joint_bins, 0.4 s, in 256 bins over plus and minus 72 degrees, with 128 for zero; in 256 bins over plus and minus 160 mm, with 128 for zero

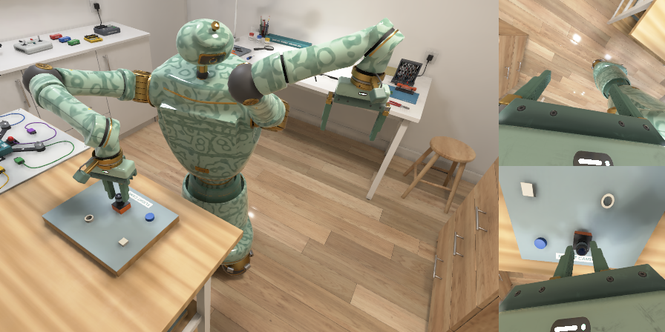R joints 130 28 -104 103 -103 99 -143, 523 -102 78, 1 1 -100, 7 -100 -1, 31. L joints 145 -12 65 97 -13 147 18, 338 460 328, 0 0 -100, 0 -100 0, 110. Torso joints 158. Base. Camera 1012 351 694, -76 -14 -63, -26 96 9

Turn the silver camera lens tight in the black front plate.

128 128 128 128 128 128 128 36 128 128 128 128 128 128 128 255 128 128 128 128
